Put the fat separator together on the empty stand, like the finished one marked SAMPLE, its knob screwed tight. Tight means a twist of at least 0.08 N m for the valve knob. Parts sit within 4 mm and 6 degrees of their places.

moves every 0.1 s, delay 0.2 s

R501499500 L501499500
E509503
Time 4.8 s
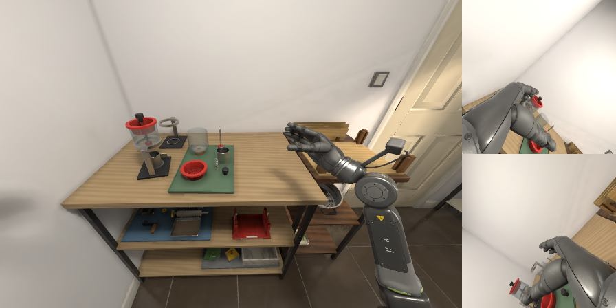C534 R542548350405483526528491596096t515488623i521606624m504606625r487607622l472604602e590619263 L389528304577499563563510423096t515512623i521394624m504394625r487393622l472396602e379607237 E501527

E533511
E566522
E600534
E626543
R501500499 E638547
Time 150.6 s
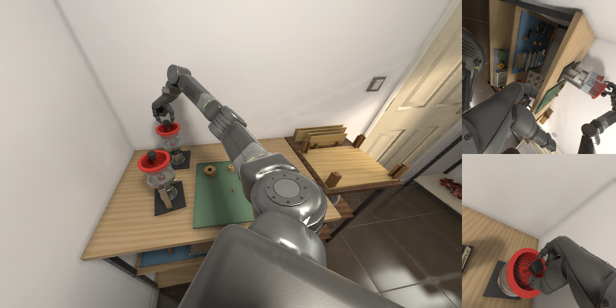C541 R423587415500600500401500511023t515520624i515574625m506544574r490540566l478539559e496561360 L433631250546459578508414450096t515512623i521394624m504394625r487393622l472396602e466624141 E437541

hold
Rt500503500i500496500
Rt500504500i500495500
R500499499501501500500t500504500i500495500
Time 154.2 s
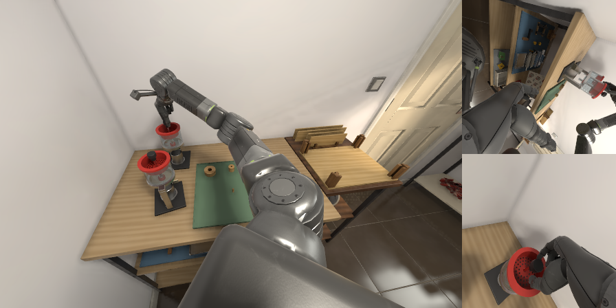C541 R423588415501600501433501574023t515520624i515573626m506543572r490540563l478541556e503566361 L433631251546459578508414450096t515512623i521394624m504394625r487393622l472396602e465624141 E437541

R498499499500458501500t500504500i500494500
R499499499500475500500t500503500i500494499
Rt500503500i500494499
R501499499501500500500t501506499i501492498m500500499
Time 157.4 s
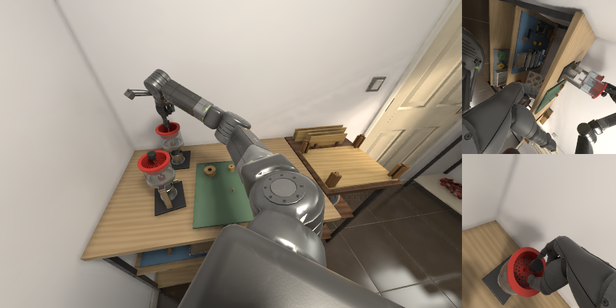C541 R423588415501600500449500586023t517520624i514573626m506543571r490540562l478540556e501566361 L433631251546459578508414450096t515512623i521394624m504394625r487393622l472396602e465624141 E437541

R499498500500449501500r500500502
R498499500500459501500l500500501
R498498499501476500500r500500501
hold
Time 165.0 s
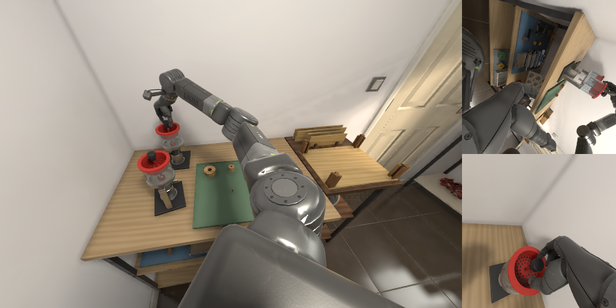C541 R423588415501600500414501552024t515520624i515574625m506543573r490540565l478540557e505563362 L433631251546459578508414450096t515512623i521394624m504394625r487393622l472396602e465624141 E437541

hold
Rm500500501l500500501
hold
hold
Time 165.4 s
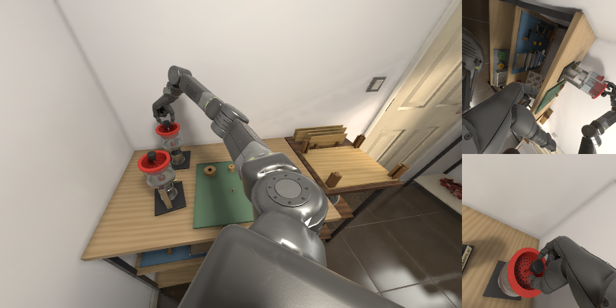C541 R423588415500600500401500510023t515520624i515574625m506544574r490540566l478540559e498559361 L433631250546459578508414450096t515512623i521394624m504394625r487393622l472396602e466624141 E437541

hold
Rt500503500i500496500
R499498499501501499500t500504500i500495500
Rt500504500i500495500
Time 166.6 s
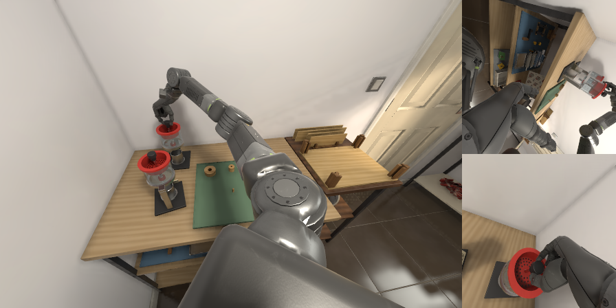C541 R423588415500600500403500523015t515525624i515566625m507544574r490541566l479540559e501561361 L433631251546459578508414450096t515512623i521394624m504394625r487393622l472396602e465624141 E437541

R500506500500544499500i505474490m500500497r500500497l501501498
R499506500500550499500i505473490m500500497l501501498e499500500
R500506500500552499500m500500497r500500497l500500498
R499506499499553499500
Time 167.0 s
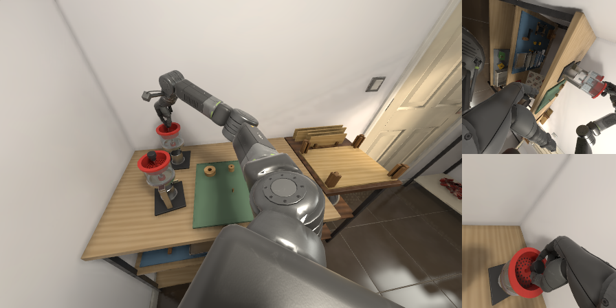C541 R423589415500600501427499568012t515528624i518565625m507544570r490540562l479541555e506564362 L433631251546458578508414450096t515512623i521394624m504394625r487393622l472396602e465624141 E437541

R499506499499553499500t508525491i497473488m500500497r500500497l500500498
R499506499500553499500t511525491m500500497l500501498
R500506500500552498500
R500506499499547498500i505475490m500500497r499501498l500501498
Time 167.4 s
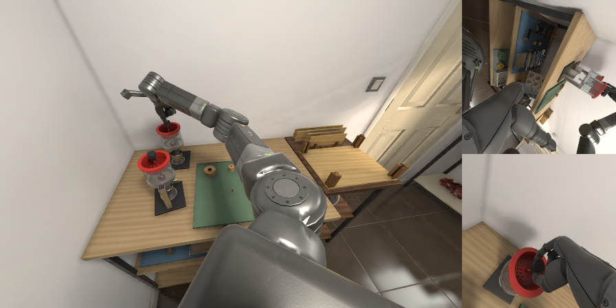C541 R423589415499600500488499599012t511527623i516564625m507544567r491540559l479541553e498563361 L433631251546458578508414450096t515512623i521394624m504394625r487393622l472396602e465624141 E437541

R500505499499542499500
R500504499500534499500t501519494i503482494r500501499
R500500499500521499500t500506499i498493498m500500501r500500501l500500501
R499496499499505499500t500499500i496500500m500500502r501499501
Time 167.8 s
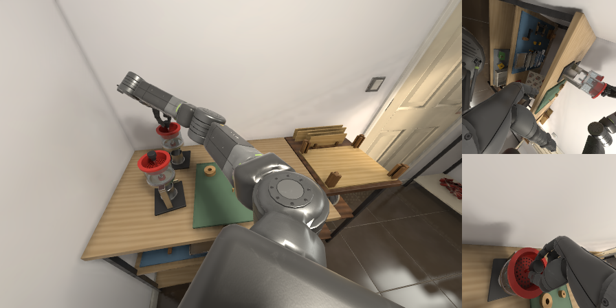C541 R423589415499600501546500589012t519527624i519565625m507544563r490541557l478542551e480559354 L433631251546458578508414450096t515512623i521394624m504394625r487393622l472396602e465624141 E437541

R500495499499484499500t500498500i498501500e521505512
R501496499500468499500t500498500i499501500e541514523
R503498499500458500500t500498500i500502500e550516526
R502499499499450500500t499495500i500505500m500500502r500500502l500499501
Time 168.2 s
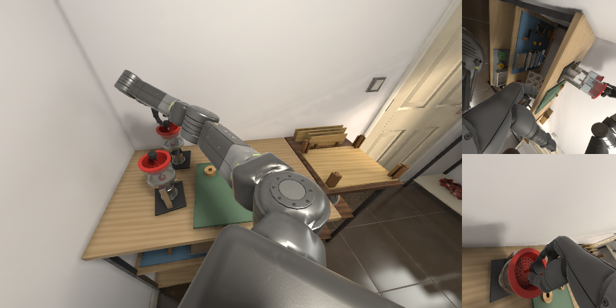C541 R423588415500600500545500589015t518525624i515567625m507544565r491540558l478542552e476556351 L433631251546458578507414450096t515512623i521394624m504394625r487393622l472396602e466624141 E437541

R501498499499443500500t498496500i500506500m500501504r499500504l500498503
R500498498500438500500t498497500m500499505r499499504l500499503
R499498498500438501500t498499500m499500506r499501504l501499505
R499498499499441501500m499499505r500501503l501499504e527498505
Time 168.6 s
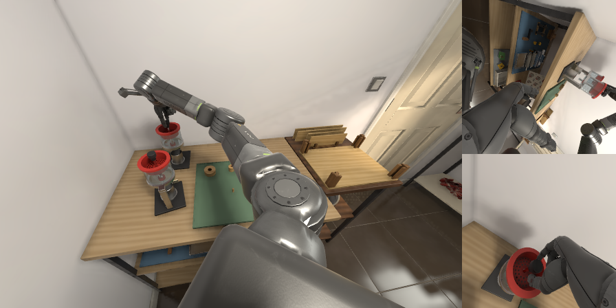C541 R423588415501600500489500599021t518521624i515571625m507544567r491540559l478541553e495562360 L433631251546459578508414450096t515512623i521394624m504394625r487393622l472396602e465624141 E437541

R499498500499444501500t498502500i500498500m500500504r500500504l501499504
R499498500500447501500t499505500i500495500
R499498499500450501500t499504500
R499498499500458501500t500504500i500494500r500500501
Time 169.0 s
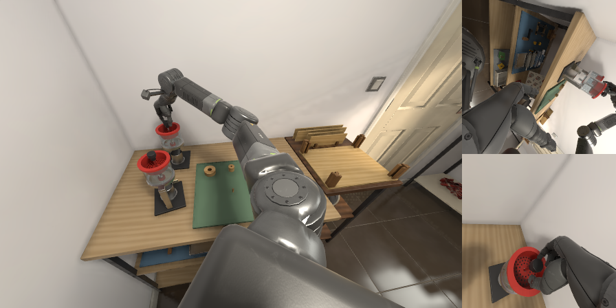C541 R423588415501600500421501562023t516520624i515573625m506543573r490541564l479539558e506562362 L433631251546459578508414450096t515512623i521394624m504394625r487393622l472396602e465624141 E437541

R499499499500474500500t500503500i500494500
R499499499t500503500i500494500
R500499499500499500500t500500501i500497499
R501500499500504500500t501511497i502488496m500500499r500501498l500500499
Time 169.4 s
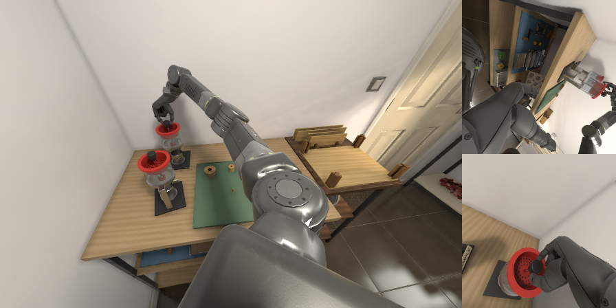C541 R423588415500600500400500509015t515525624i515567626m507543574r490540566l479539559e498559361 L433631250546459578508414450096t515512623i521394624m504394625r487393622l472396602e465624140 E437541

R501502499500511500500t502522493i504479492m500500497r500500497l500500497
R500505499501518500500t503529490i505474490
R500506499501522500500m500500497r500500497
R500508499500526500500i502474490m500500497r500500497l501501498e519506504
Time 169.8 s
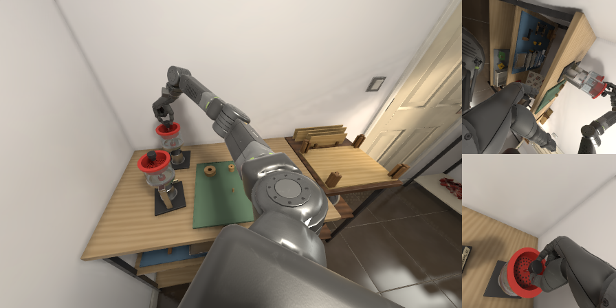C541 R423588415500600500402500518012t515526624i516564625m507543572r490540564l479539558e499560361 L433631251546459578508414450096t515512623i521394624m504394625r487393622l472396602e465624141 E437541

R500508499499535499500t505526491i499473489m500500497l501501498
R499508499499544499500t508526491m500500497r500500497l501501498
R499508499500551499500i505474490m500500497l500500498
R499508500500553499500
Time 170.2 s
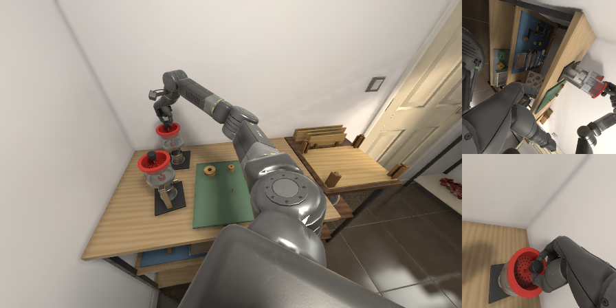C541 R423588415500600500417500555012t513527624i515565625m507543569r490540561l479540555e506562363 L433631251546458578508414450096t515512623i521394624m504394625r487393622l472396602e465624141 E437541

R499508500500554499500m500500497r500501497l500500498
R498508500500554499500
R498508499500555499500
R498508499500554498500t507526491i500473489m500501498r499501499l500501499
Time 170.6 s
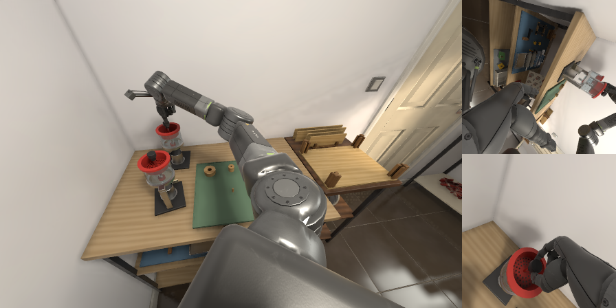C541 R423588415499600500471499596011t514528624i520565625m507543565r490541558l479540553e502562362 L433631251546458578508414450096t515512623i521394624m504394625r487393622l472396602e465624141 E437541

R498507499499547498500e449488479
R498507499499542498500t509526491l500501499e450483475
R499506500500534499500t507517495i496479492
R499501500500520499500t502504499i496495498m500500501
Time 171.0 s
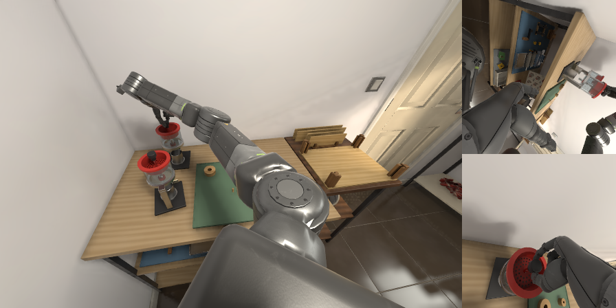C541 R423589415499600500537500593011t512528623i524564625m507544563r490542557l478541552e484559357 L433631251546458578508414450096t515512623i521394624m504394625r487393622l472396602e465624141 E437541

R499498500500503499500t501499500i499501500l500499501
R500497500500483499500t501499500i501502500
R501498500500469500500t501499500i501502501
R502498499500461500500t501498500i501502500
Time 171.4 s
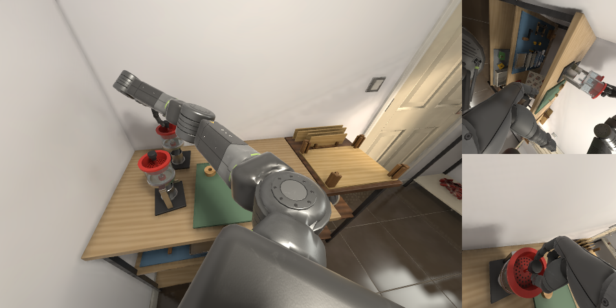C541 R423588415500600500555499584014t512526624i522566625m507544564r490542557l478541552e474554350 L433631251546458578507414450096t515512623i521394624m504394625r487393622l472396602e466624141 E437541

R501498499499453500500t501495500i499505500m500499502r500500502l501500502
R500498498499445500500i496506500m500499506r501499504l501499504e552509518
R500498499499440500500t501496501m500499507l501499503
R500498499500438500500t501498501i494502500m499500506r500497504l500500502
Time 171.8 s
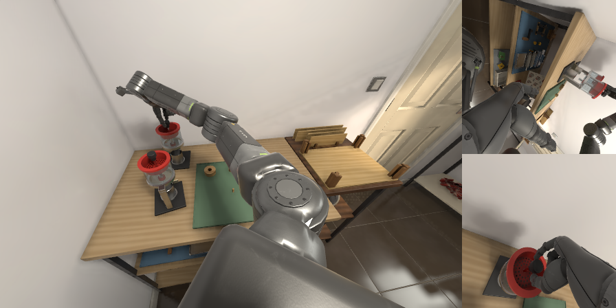C541 R423588415501600500511500599017t513524624i523568626m507544564r490542557l478540552e490560358 L433631251546459578508414450096t515512623i521394624m504394625r487393622l472396602e465624141 E437541

R500498499500441501500m499500505r500498503l500500502
R500498499500444501500t501500500r500499503e516496503
R499499500499447501500
R498498500499450501500l500500502
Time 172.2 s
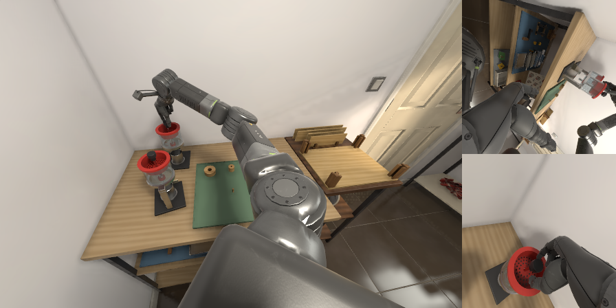C541 R423588415501600500429501570023t514520624i516573626m506543573r490539563l478540556e505562362 L433631251546459578508414450096t515512623i521394624m504394625r487393622l472396602e465624141 E437541

R498499499499456501500r500501501
R499498499500472501500r500501501
Rr500501501l501500501
Rr500500502
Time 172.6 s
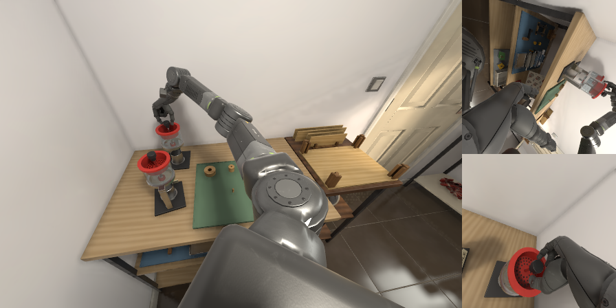C541 R423588415500600500401500515023t515520624i516573626m506543574r490540564l478539559e501559361 L433631250546459578508414450096t515512623i521394624m504394625r487393622l472396602e465624141 E437541

Ri499500500
R500499499i499499500
Rt500505500i499494500
hold
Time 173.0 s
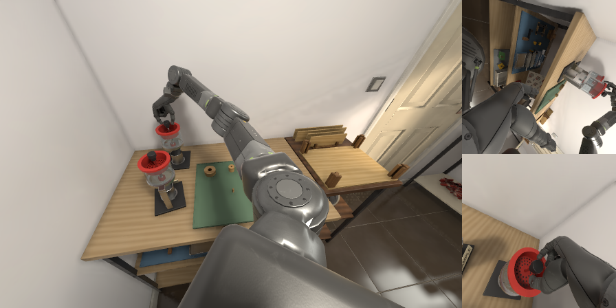C541 R423588415500600500401500510023t515520624i515573626m506543574r491540566l479539559e498558361 L433631251546459578508414450096t515512623i521394624m504394625r487393622l472396602e465624141 E437541

R499500498501501500500i500493499
Rt500504500i500493499
R500499499500502500500t500504500i500493500
R501499499500502500500t500501500i500499500
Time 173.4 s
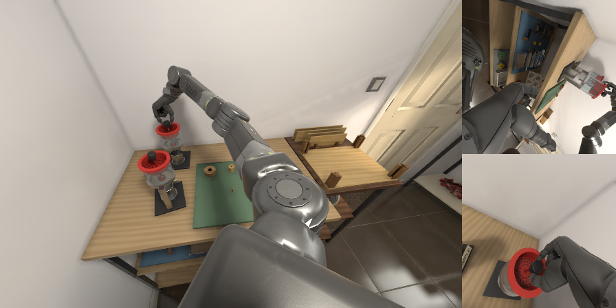C541 R423588415500600500401500511015t515525624i515568625m506543574r491540566l479539559e498558361 L433631251546458578508414450096t515512623i521394624m504394625r487393622l472396602e465624141 E437541

R500500499500507500500t501511497i502489497m500501499r499501498l500500499
R500504499500514500500t502522493i504479492m500500497r500500497l500500497
R500505499500520500500t503528490i505473489
R500507499500521500500m500500497r500500497
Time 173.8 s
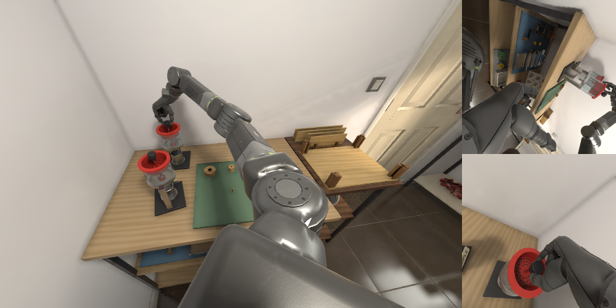C541 R423588415500600500402500517013t515526624i515565625m506543573r490540566l479540559e500559361 L433631251546459578508414450096t515512623i521394624m504394625r487393622l472396602e465624141 E437541

R500508499500528499500t504527491i502473489m500500497r500500497l501500498
R500508499500539499500t507526491i495473488m500500497l501501498
R500507499500547499500t512525491m500500497r500500497l501501498
R500507500499551499500t515525491m500500497r500500497l500500498e494499499
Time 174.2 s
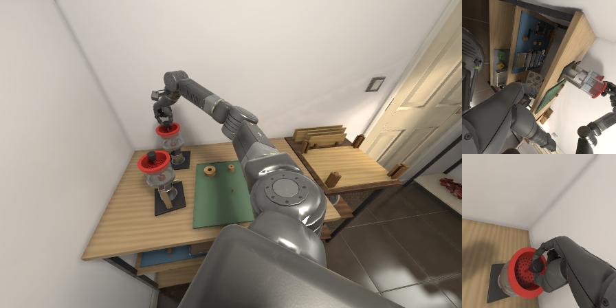C541 R423589415499600501413499549008t508530623i525563625m506543569r490540562l479540556e505562363 L433631251546458578508414450096t515512623i521394624m504394625r487393622l472396602e465624141 E437541

R500507500499553499500e481497497
R499507500500553499500t516526491m501500497r500501497l500500498e470497494
R499507500500553499500e460496491
R499507500499554499500
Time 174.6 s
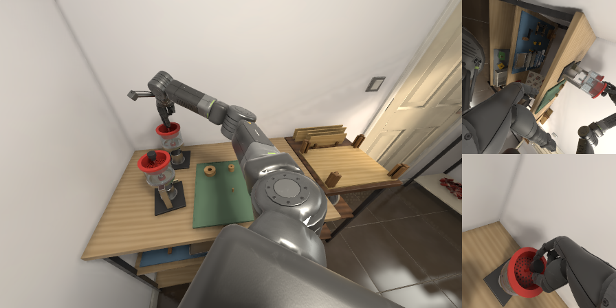C541 R423589415499600500454499589010t510528623i523564625m506543566r491540559l479540554e504561363 L433631251546458578508414450096t515512623i521394624m504394625r487393622l472396602e465624141 E437541

R499507499499550499500t511528490i498472488m500501498r499501499l500501499
R499507499500545498500
R499507499500540498500t507525492i499473489
R499503499500528498500t499512497i502489497m500500501
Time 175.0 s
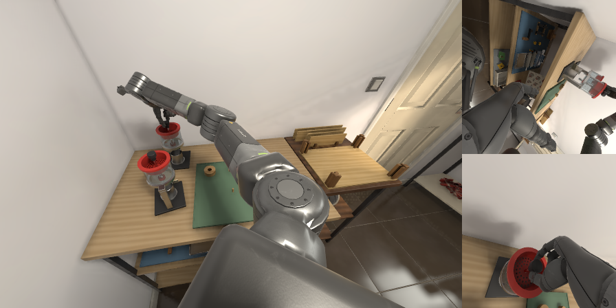C541 R423589415498600500521500598012t518527624i521564625m507544564r490541557l479541552e488559358 L433631251546458578508414450096t515512623i521394624m504394625r487393622l472396602e465624141 E437541

R499498499499512499500t493499500i504500500m500499501r501500500l500499500
R499497500499492499500t493499500i499501500
R500498501500474500500t496499500i502501500
R502498500500462500500t498499500i501502500
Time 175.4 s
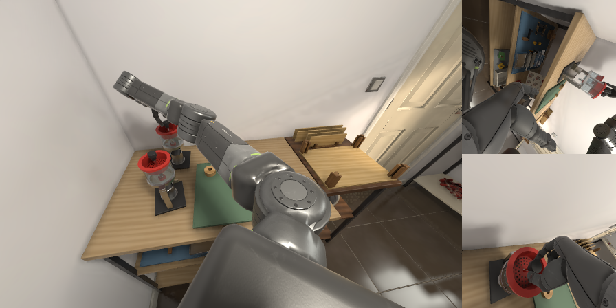C541 R423588415500600501557499582014t521526624i519565625m507544564r490541557l478541552e474554351 L433631251546458578508414450096t515512623i521394624m504394625r487393622l472396602e466624141 E437541

R503498499500453500500t500497500i502503500e554512524
R501498498500445500500t499494500i499507500m500500505r499499504l501499502
R500499498500441500500t498495500i496506500m500500506l501499505
R499498498499439500500t498498500i495503500m500500508r499501505
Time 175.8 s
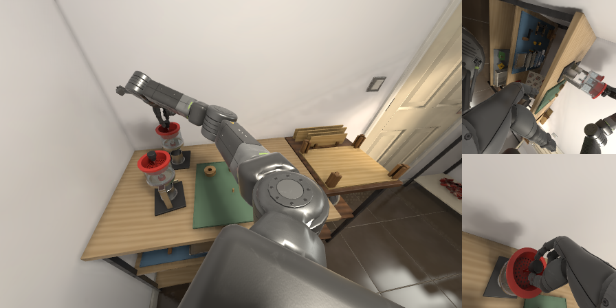C541 R423588415500600501506499600018t517523624i522569626m507543564r491541557l478540552e489559358 L433631251546459578508414450096t515512623i521394624m504394625r487393622l472396602e465624141 E437541

R499498499499441500500m499500506r500500505e529499506
R499498499500444501500i497500500r500500504l500500502
R499498500500448501500t499505500i498497500m500500503r500499504l500500503
R499498500500450501500i499495500
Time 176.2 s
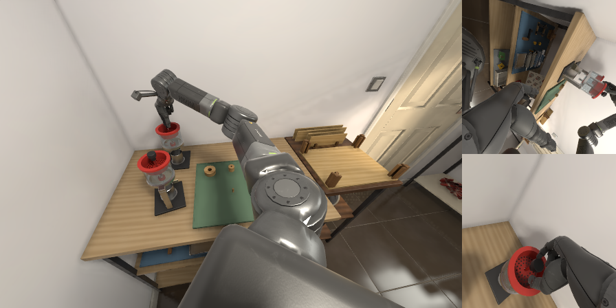C541 R423589415502600500432501574023t516520624i517573626m506543573r490541563l479539557e505561362 L433631251546459578508414450096t515512623i521394624m504394625r487393622l472396602e465624141 E437541

R499498500500452500500t500505500i500494500l500500502
R499499499500465501500t500504500i500494500
R499499498t500504500i500494500
Rt500501500i500496500
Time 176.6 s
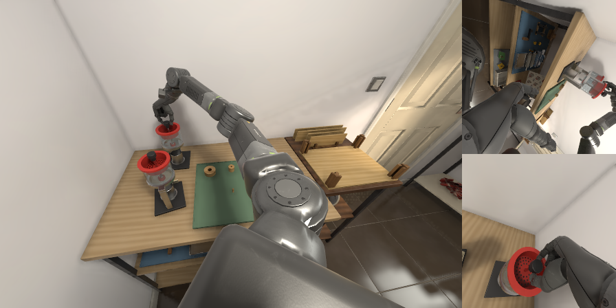C541 R423588415501600500402500517016t515525624i515569626m507543575r490540566l479539559e502559362 L433631251546459578508414450096t515512623i521394624m504394625r487393622l472396602e465624141 E437541

R500499499500501499500t501507498i501491497m500500499r500500499
R500501499500507499500t502518495i503481494m500500497r500500497l500500498
R500504498500515500500t503528490i505473489l501500497
R500506499501520500500m500500497r500500497e522507505
